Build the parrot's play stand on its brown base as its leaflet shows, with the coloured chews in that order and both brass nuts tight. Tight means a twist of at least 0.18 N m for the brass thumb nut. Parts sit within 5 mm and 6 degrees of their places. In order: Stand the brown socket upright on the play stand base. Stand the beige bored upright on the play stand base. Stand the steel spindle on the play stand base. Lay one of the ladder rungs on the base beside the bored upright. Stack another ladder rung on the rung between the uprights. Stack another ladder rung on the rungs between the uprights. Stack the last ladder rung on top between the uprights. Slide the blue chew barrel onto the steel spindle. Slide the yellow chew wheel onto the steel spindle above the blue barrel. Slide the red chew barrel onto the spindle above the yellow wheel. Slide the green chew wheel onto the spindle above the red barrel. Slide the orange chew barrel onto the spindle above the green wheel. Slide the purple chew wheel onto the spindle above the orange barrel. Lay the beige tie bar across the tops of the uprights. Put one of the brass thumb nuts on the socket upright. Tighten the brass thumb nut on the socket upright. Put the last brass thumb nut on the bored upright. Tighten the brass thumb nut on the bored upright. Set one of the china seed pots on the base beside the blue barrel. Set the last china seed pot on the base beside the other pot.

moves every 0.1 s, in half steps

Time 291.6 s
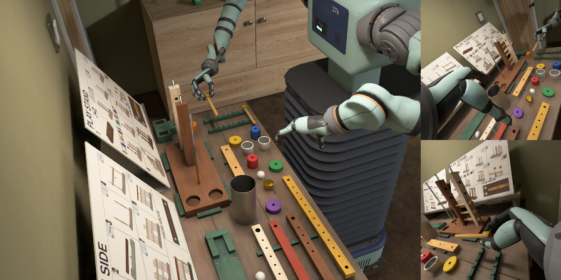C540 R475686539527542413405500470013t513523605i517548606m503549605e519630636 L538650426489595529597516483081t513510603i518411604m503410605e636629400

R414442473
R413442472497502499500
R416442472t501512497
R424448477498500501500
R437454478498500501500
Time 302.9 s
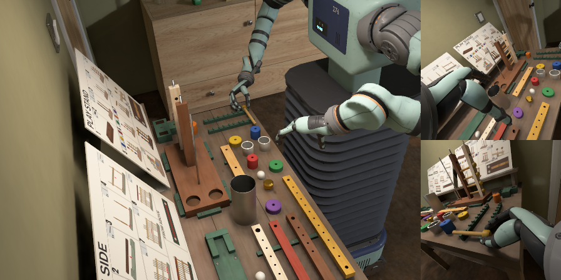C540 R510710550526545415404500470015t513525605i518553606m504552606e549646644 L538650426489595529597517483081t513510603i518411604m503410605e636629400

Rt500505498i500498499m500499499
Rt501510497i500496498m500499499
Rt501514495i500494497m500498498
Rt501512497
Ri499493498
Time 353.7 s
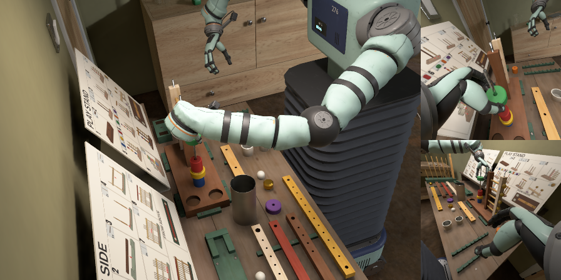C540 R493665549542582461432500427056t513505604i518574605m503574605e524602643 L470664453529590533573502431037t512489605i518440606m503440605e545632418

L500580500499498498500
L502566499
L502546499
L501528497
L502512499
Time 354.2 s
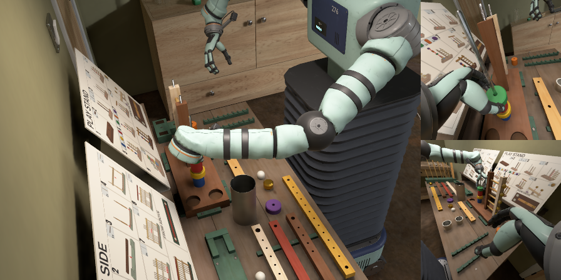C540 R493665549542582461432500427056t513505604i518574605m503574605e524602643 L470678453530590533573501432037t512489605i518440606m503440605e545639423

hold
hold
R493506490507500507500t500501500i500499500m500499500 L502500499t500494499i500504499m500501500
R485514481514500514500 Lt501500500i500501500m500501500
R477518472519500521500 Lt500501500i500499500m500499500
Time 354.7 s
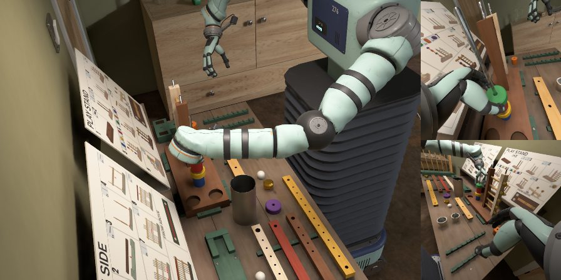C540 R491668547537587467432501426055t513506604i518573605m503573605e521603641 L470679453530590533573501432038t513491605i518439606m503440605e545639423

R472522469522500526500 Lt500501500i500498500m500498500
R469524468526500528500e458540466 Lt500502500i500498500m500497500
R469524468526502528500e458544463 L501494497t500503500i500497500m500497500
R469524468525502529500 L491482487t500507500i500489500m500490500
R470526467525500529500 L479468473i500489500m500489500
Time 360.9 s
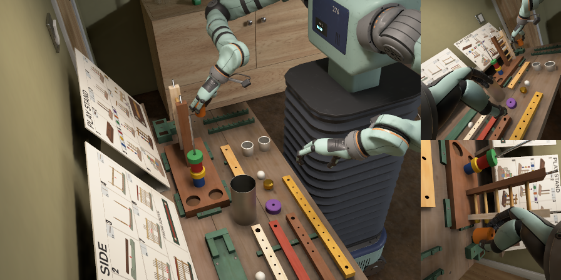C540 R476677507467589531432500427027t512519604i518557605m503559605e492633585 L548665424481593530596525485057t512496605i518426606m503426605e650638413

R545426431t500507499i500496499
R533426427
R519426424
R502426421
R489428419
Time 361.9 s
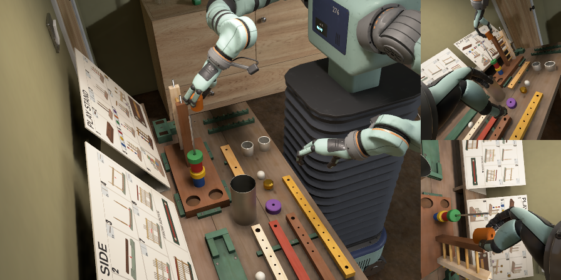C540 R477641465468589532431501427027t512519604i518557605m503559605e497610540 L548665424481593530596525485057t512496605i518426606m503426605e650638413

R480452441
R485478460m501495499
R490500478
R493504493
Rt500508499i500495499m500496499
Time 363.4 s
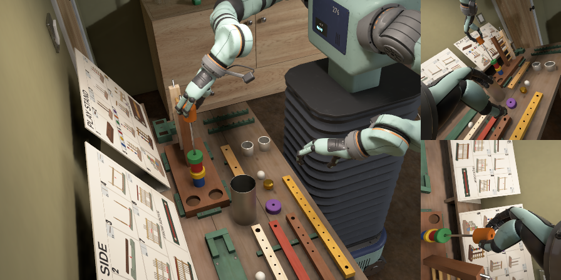C540 R473640452465591525432494427027t512518604i518557605m503559605e502610532 L548665424481593530596525485057t512496605i518426606m503426605e650638413

R501556502
R501574502
R501580504499500498500
R501580504
R501570504e509530499
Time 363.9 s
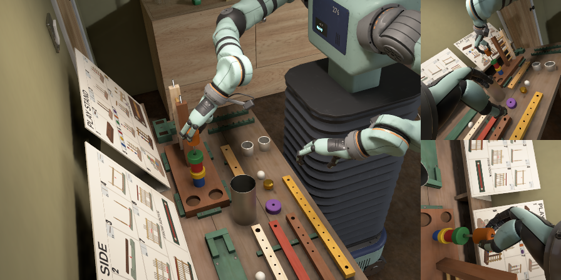C540 R472659452466591525432494427027t512518604i518557605m503559605e503620533 L548665424481593530596525485057t512496605i518426606m503426605e650638413

R502556503e508520497
R502538503t500509498i500495499m500496499
R499524503t500508498i500496499m500497499
R499510503t500507499
hold
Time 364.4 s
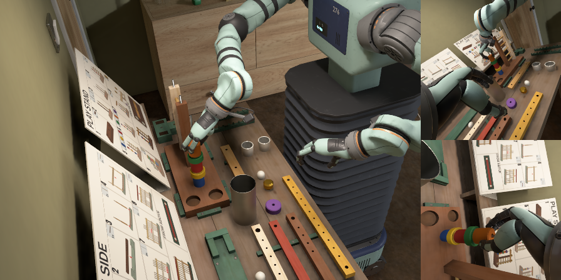C540 R472669452466591524432494427027t512518604i518557605m503559605e505624533 L548665424481593530596525485057t512496605i518426606m503426605e650638413

hold
R502498503t500506499i500498499 L490510507491502501500t500503500i500496500m501496501
Rt500502500i500499500m500499500 L479524512479504502500
Rt500499500i500501500m500501500 L471534517471508500500m500497500
Ri500501500m500501500 L466540518467510501500
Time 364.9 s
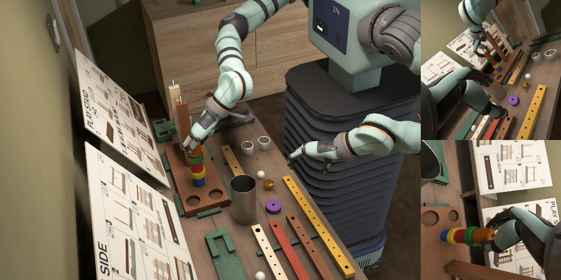C540 R472670452466591524432494427029t511517605i518558605m503560605e505624533 L543670426481596519595523479063t512498605i518422606m504423606e646640411

Rt500498500i500502500m500502500 L463542517465510502500e456540496
R503496501t500497500i500503500m500503500 L465544519464510500500
R516482492t501494500i500507500m500506500 L465544519462510501500
R532468483t501493500i500509500m500508500 L465544519463510503500
R544464487499500498500t501495500 L465544519465510502500
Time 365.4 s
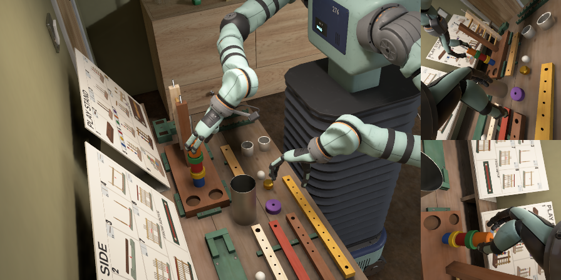C540 R477666449466591524432494427043t512511605i518566605m503567606e506623531 L532685429481597484592512462064t512499605i518422606m503422605e633652411

R548466499 L465546519464510500500
R543476524495500496500 L465552519464510500500
R536488550494500494500 L466558518468508502500
R536494575494500492500e464522565 L478556515479506502500
R541496590493500490500e463524578 L491548508490504499500
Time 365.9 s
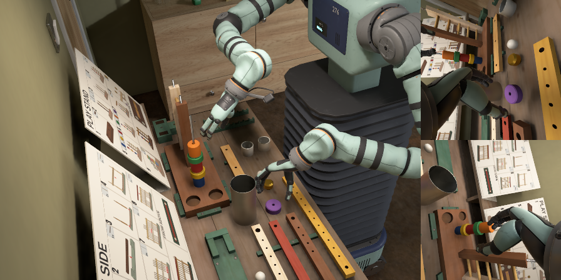C540 R488662461471594519432494427047t512509605i518568605m503570605e500626540 L523700432478589461588501453064t512499605i518422606m503422605e623665419

R543498599492500488500e467528587 L499528503496500501500
R539498601490502485500e473528593
R530500605488502482500e477526605 L503498501500500500500
R518500609485500478500
R507502611482500473500
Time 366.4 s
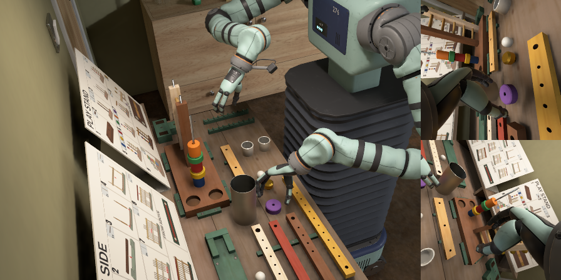C540 R496662488486599506432495427047t512509605i518568605m503570605e493633568 L523703432478589460588500453064t512499605i518422606m503422605e623666420

R498502612478500471500
R496502612478498471500
R494502610478498471500
R493504608478500471500
R493506608478500471500
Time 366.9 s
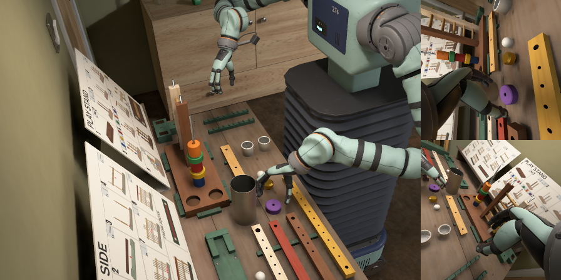C540 R495664517513598485431498427047t513509605i518568605m503570605e501637609 L523703432478589460588500453064t512499605i518422606m503422605e623666420

R493506608477498470500
R494504605475498471500
R494504605477500472500e592454604
R495504600478500474500e585456580
R494502581480500477500
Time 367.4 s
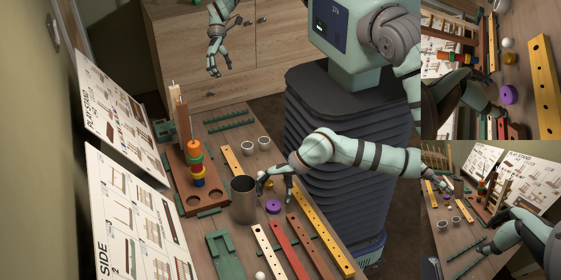C540 R494665544537586465432500427047t513509605i518568605m503570605e524627641 L523703432478589460588500453064t512499605i518422606m503422605e623666420

R494502559486500483500
R496500534493500490500
R498498511498500497500
hold
hold
hold
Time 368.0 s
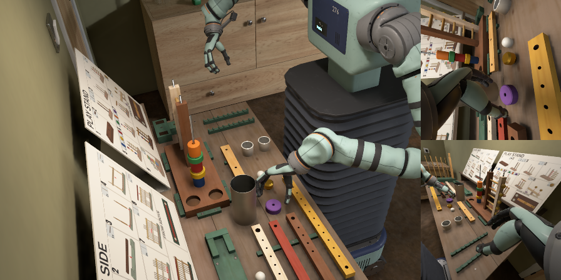C540 R493665549542582461432500427047t513509605i518568605m503570605e530624645 L523703432478589460588500453064t512499605i518422606m503422605e623666420

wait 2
R504496499
L501498497
R503498498
L502496499
hold
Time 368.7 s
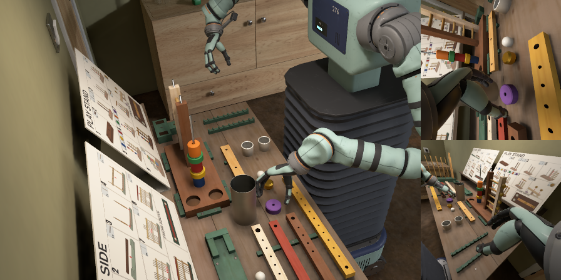C540 R493665549542582461432500427047t513509605i518568605m503570605e530624645 L523703432478589460588500453064t512499605i518422606m503422605e623666420

hold
R503496501 L503508501t500496500i500503500m500505500
L503518501
L504522499m500505500
L504522499t500496500i500503500m500505500
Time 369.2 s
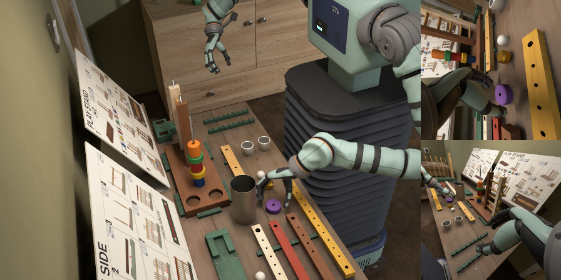C540 R493665549542582461432500427047t513509605i518568605m503570605e530624645 L523707432478589460588500453056t513495605i518425606m503428605e624667421

L503522501m500505500
L501518502t500496500i500503500m500505500
L503510501t500496500i500503500m500505500
Li500503500m500505500
Lt500496500i500503500m500505500
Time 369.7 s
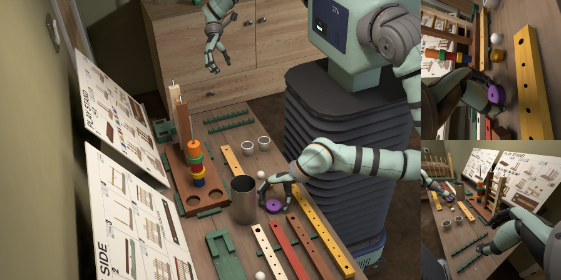C540 R493665549542582461432500427047t513509605i518568605m503570605e530624645 L524711432478589460588500453045t513490605i518430606m503436605e624668422

Lt500496500i500503500m500505500
Lt500496500i500504500m500505500
Lt500501500i500504500m500501500
Li500505500
Li500506500
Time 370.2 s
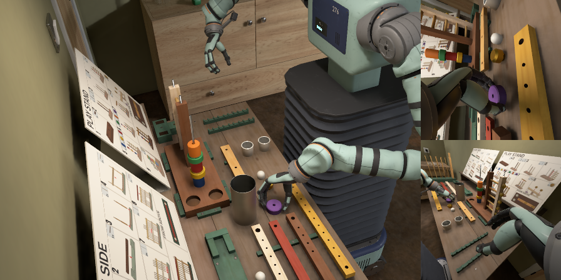C540 R493665549542582461432500427047t513509605i518568605m503570605e530624645 L524711432478589460588500453041t513490605i518436606m503437606e624668422

Li500506500
L502492499i500507500
L500470500t500495499i500503499m500502499e497500499
L499444503t501491499i500503499m500503499
L496424505t500493499i500500499
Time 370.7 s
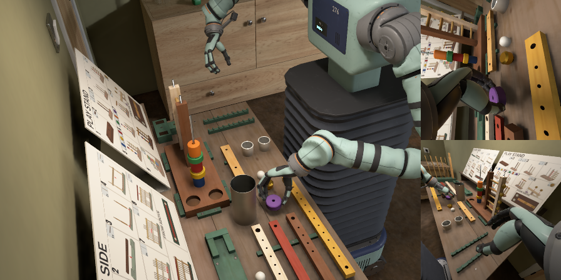C540 R493665549542582461432500427047t513509605i518568605m503570605e530624645 L523703432478589460588500453037t513489604i518440605m503438605e624667422

L490410509499502498500i500502499
L478404517499506498500t500493499i500503499
L471400525500508500500t500492499i500504499m501504499
L466398528500508500500t500491499i499504499
L464398529500508500500t500490499i499505499m500505499
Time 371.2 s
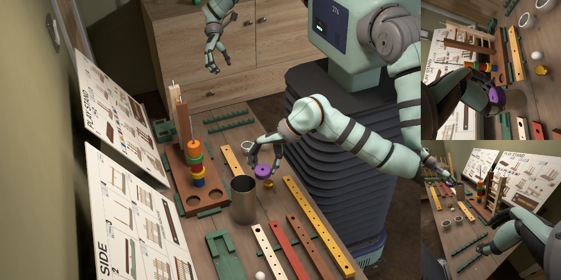C540 R493665549542582461432500427047t513509605i518568605m503570605e530624645 L516676438476589461585500448036t513488604i518440605m504438605e608663413

L462398530500508500500m500505499
L460398530500508500500e395462477
L452404530503508501500
L442412529503510501500
L430422528500510500500
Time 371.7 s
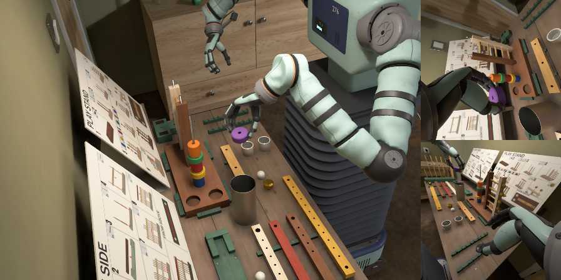C540 R493665549542582461432500427047t513509605i518568605m503570605e530624645 L501651446474589463581500441036t513488604i517440605m503438605e580651406

L419432526500510500500e397456519
L411440526501512502500e405466530
L411446526501512502500e414466536
L421454522501510502500e430470535
L435464518499508503500e446476534
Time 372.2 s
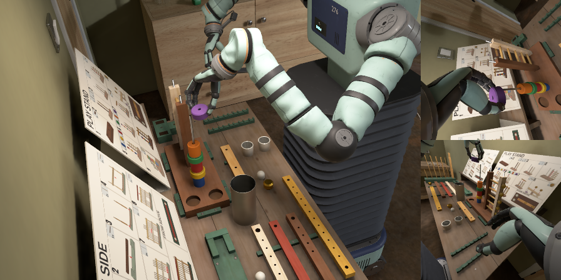C540 R493665549542582461432500427047t513509605i518568605m503570605e530624645 L478637453471589466575499434036t513488604i517440605m503438605e555640413

L456488510
L475506505499502503500
L488510501501502502500
hold
hold
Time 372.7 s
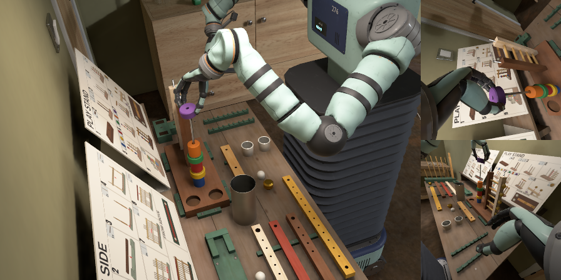C540 R493665549542582461432500427047t513509605i518568605m503570605e530624645 L472638454470589467574500432036t513488604i517440605m503438605e550639417

hold
hold
L507504503491500516500
L510510508485500524500
L511512505490500517500
L506516501
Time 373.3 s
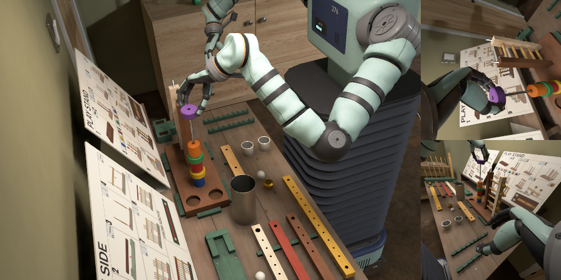C540 R493665549542582461432500427047t513509605i518568605m503570605e530624645 L473639455460583461573503432036t513488604i517440605m503438605e553644418

L502526499
L502540499
L500556500
L500570500499500498500
L502566499
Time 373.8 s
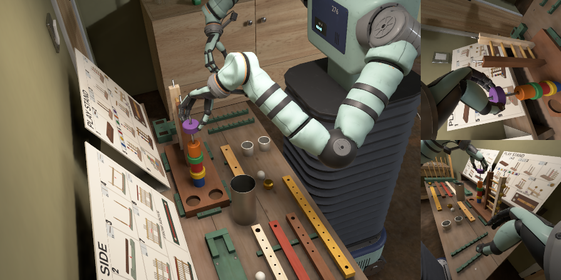C540 R493665549542582461432500427047t513509605i518568605m503570605e530624645 L472653455460582460573503432036t513488604i517440605m503438605e558651419

L502554499e519532514
L500540500
L500526500
L500510500500500500500
hold
